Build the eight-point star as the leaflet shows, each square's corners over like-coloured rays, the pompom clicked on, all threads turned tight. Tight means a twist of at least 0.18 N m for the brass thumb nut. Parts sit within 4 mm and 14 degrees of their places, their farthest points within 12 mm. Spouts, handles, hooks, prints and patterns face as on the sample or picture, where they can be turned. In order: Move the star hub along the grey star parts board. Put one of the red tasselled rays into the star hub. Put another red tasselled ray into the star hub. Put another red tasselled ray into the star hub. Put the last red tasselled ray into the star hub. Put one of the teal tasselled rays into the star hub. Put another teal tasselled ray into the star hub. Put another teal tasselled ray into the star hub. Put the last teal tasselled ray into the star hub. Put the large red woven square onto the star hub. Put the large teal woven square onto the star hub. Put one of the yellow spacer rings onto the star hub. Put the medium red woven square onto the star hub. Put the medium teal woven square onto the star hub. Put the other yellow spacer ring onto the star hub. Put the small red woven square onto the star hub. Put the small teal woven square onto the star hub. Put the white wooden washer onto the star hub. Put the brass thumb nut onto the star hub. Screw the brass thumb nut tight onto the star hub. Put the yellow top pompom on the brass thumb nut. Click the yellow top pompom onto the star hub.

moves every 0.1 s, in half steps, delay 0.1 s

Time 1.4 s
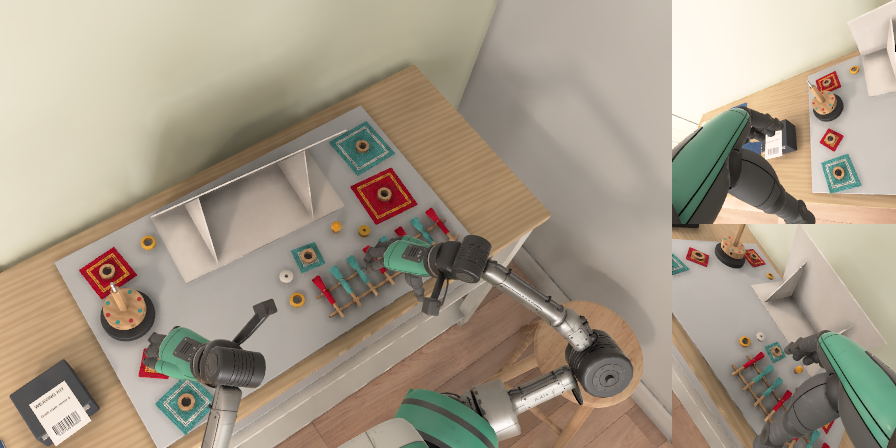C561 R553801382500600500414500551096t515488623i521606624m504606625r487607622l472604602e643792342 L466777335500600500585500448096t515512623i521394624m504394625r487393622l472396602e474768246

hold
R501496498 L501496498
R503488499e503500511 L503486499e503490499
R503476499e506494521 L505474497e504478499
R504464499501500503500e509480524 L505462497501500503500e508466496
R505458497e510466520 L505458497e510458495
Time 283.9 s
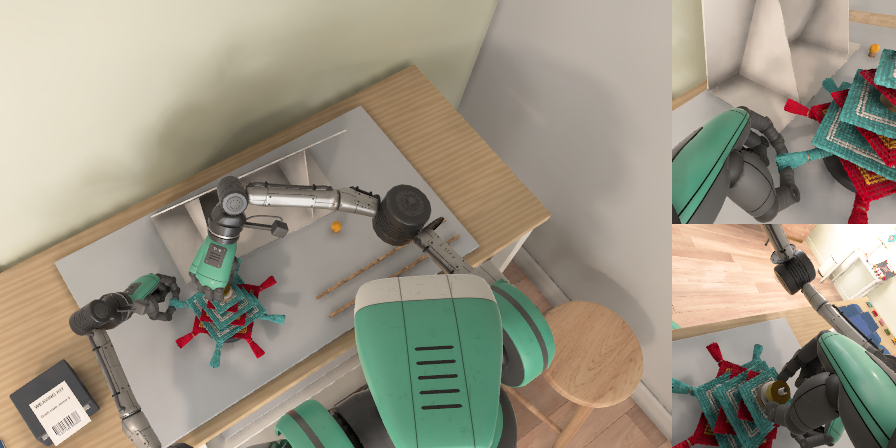C561 R471820383500600499466499406015t516523624i515562626m506543574r490540566l479539559e556789412 L443854390557582495490500400005t518469607i520442610m506455563r490457555l478458551e452834298

R497500501502522501500t501525493i504478491m500500497r500500497 Lt499495496i502518489
R495500503504568501500m500500497r500500497l501501497e552484541
R495498503504606501500m500500497r500500497
R497498503501616503500m500500497r500500497l500500498e574434538
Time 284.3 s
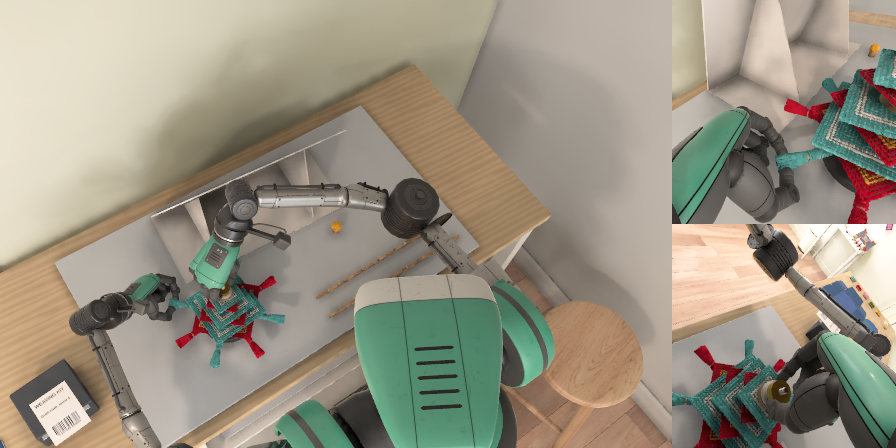C561 R470820383501600501440501420012t516525624i516561625m506544570r490540562l479540556e560788416 L443854390557582495490500400005t517469607i519442610m506455563r490457555l478458551e452834298

R495498503501612504500m500500497r500500497l500500498
R495496503501608504500e537404491 Le498498499
R497496503501606504500m500500497r500501497l500501498
R497494503501606504500
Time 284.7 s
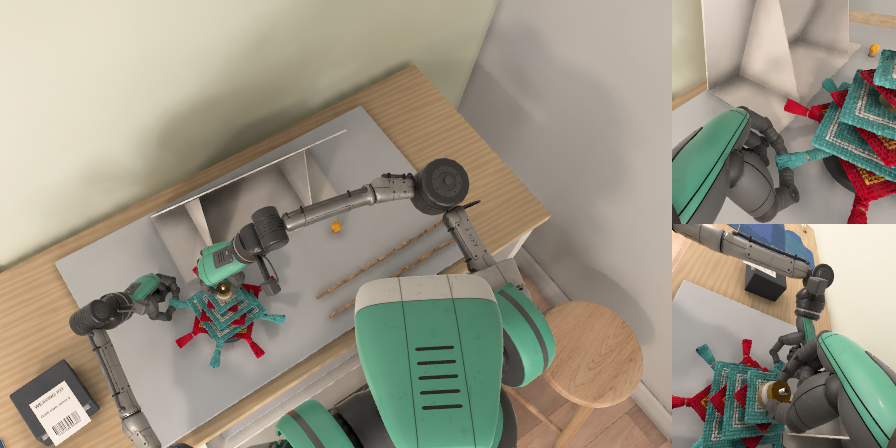C561 R470820383501600501401501484012t516525624i516561625m506544567r490540559l479540554e571773419 L443854390557582495490500400005t517469607i519442610m506455563r490457555l478458551e452834298

R497494503501610504500m500500497l500501498e476420436
R499494504499616502500r499501499
R499494502499622502500e440476431
R502496501501600503500t501512497i501489496e440518458
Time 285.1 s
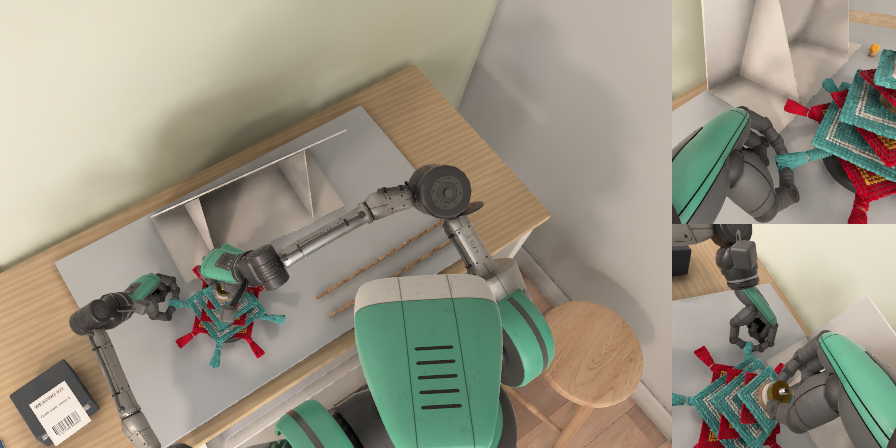C561 R470820384501600500413500549012t515525624i516561625m506544564r490541557l478541552e568757408 L443854390557582495490500400005t517469607i519442610m506455563r490457555l478458551e452834298

R509496499501554503500t500499500i500499500m500500501r501499500l500500501
R511498499i500501500e491516503 L502498501
Rt500497500i500501500
R505500497499472497500t500497500i500500499e514520529
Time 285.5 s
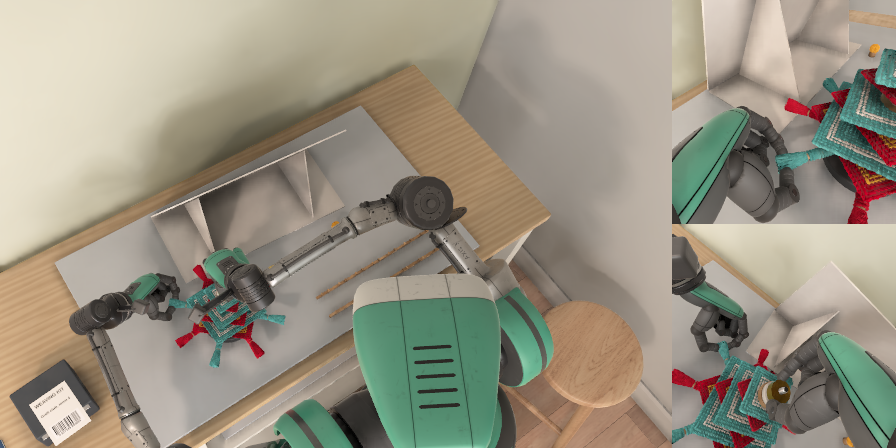C561 R470820384499600501444499583015t516524624i516564626m506544564r491540557l478541552e560760403 L443854390557582495491500400006t517469607i519442610m506455563r490457555l478458551e452834298

R503502499499426496500t500496500i500500499
R504502501499390497500t500496500i500506499m500499503r500499502l501499502 Li503518488
R503502503499380497500t500499500i500507500m500500505r499501505l501498503e559550571
R501500503498382499500t500501500m500500506r499500504l500499502
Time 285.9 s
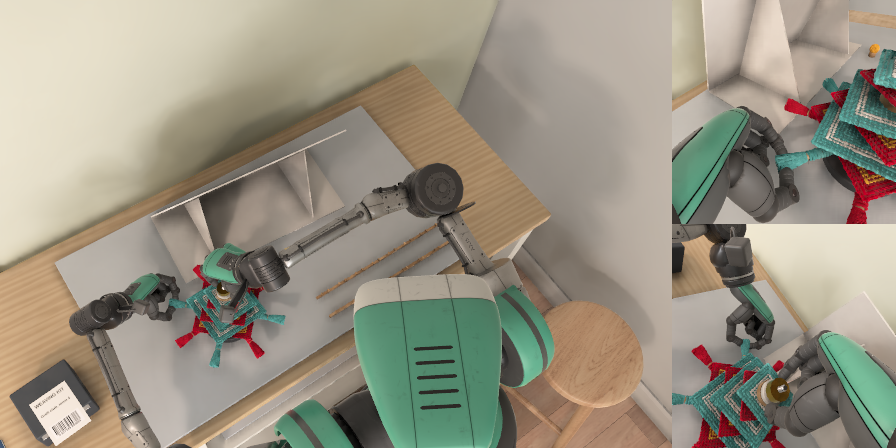C561 R471820384501600501415500552019t515521624i515566625m506544565r491540557l478541553e566766413 L443854390557582495491500400005t517469607i519442610m506455563r490457555l478458551e452834298

R498500499498386499500i500502500m500500506r500499503l500498503
R498500499498390499500r500499503l501498503
R498502499498392499500i500499500m500500503l501499503
R500502500498392499500t500501500i499500500r500501504l500501503e461562490
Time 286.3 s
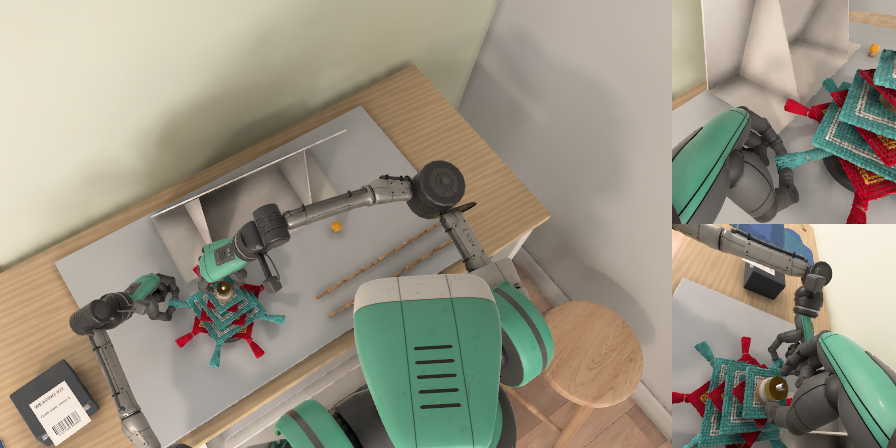C561 R471820384501600501403502476021t515522624i515572625m506543573r490539563l479538557e571779421 L443854390557582495490500400005t517469607i518442610m506455563r490457555l478458551e452834298

R501502498498386499500t500505500i500496500l500501502
R499500497498382499500i500496500e421526444
R499500497498410499500t499504500i500496500
R499498497499456502500t500504500i500496500
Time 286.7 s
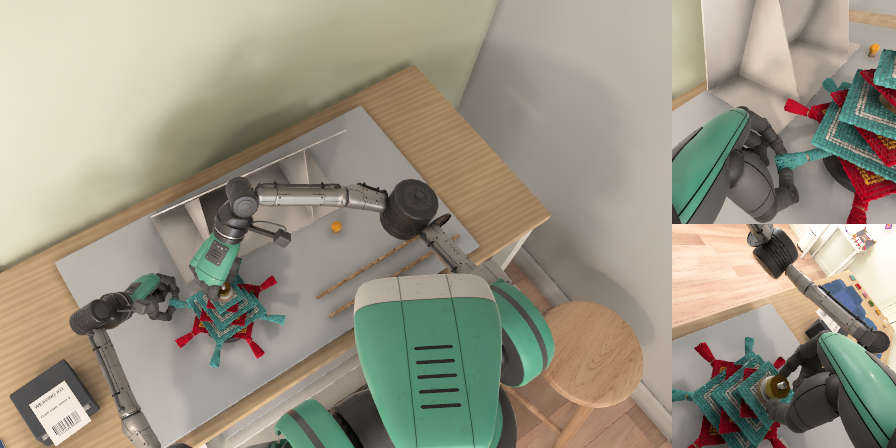C561 R470820384500600500457500410015t516526624i515569625m507543574r490540566l479539560e560789416 L443854390557582494490500400005t517469607i518442610m506455563r490457555l478458551e452834298

Rt500499500i500496500
R502498501500500500500i500496500
Rt500502500i500499500
R500500500t500511498i501491498m500500499r500500498l500500499
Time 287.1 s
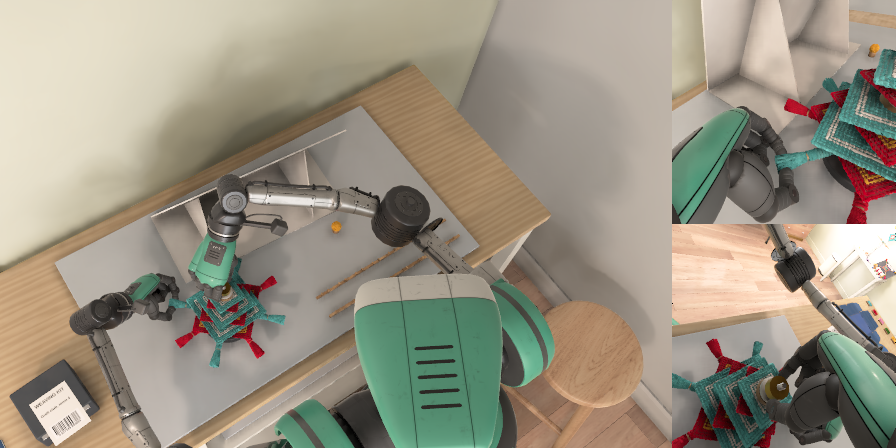C561 R470820384500600500466500406014t515525624i515566626m507543574r490540566l479539560e556790412 L443854390557582494490500400005t517469607i518442610m506455563r490457555l478458551e452834298

R501500503502534501500t501514497i502489497m500500497r500500497l501500497e530490526
R501500503502582501500t500511497i501491497
R504498501502612501500t501512497i501490497m500500497r500500497l501500497e581460555
R503498499501614503500t502513496i502487496m500500497r500500497e573434535
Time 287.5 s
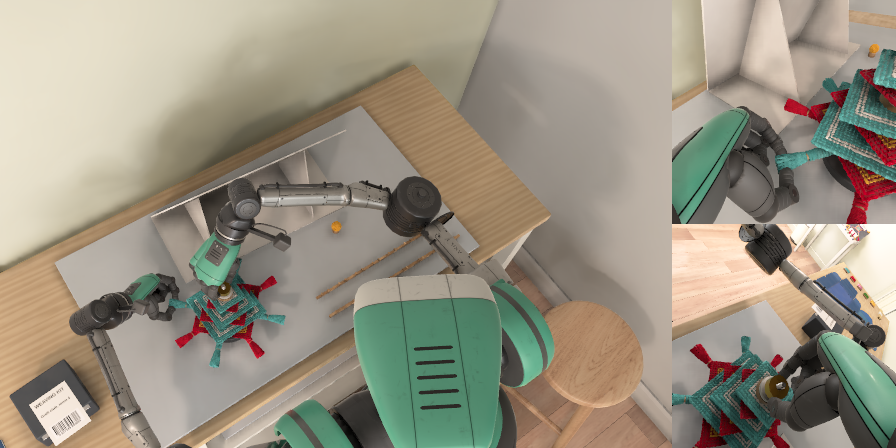C561 R470820384501600501435501424011t514528624i516565625m507543571r491540563l479539557e562788417 L443854390557582495490500400005t517469607i518442610m506455563r490457555l478458551e452834298

R503498499501610504500t503516496i502484495m500500497l500500498
R503496499501606504500t503518495i502482494m500500497r499500497l500500498e535406488
R501494496499606504500t504521494i503480493m500500497l500500498
R501494496501608503500t505523493i504478493m500500497r500500497l500501498
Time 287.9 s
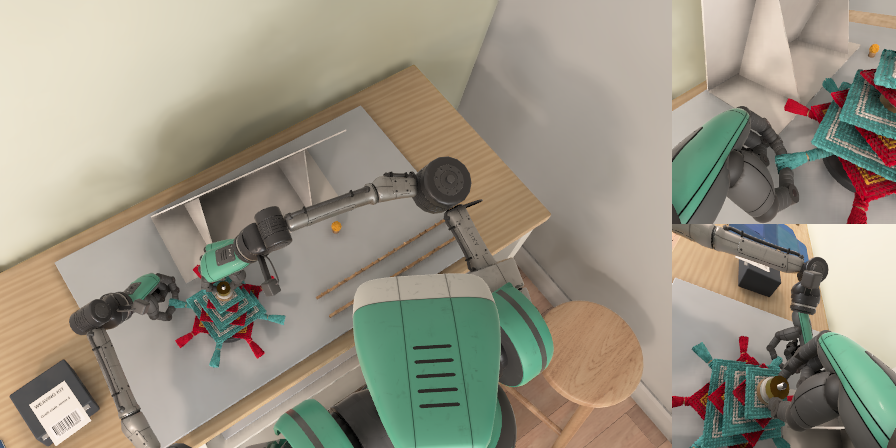C561 R471820384501600501401501490010t514529624i515565625m507543568r490540560l479539554e573773420 L443854390557582494490500400005t517469607i518442610m506455563r490457555l478458551e452834298

R502494494501612503500m500500497l500501498e468424434
R500494494501616503500i503478492r500501498
R500494494501620503500t505518494i502481493m500501498e432480428
R498494493501586503500t502508498i500492498m500501500r499500500e442514459
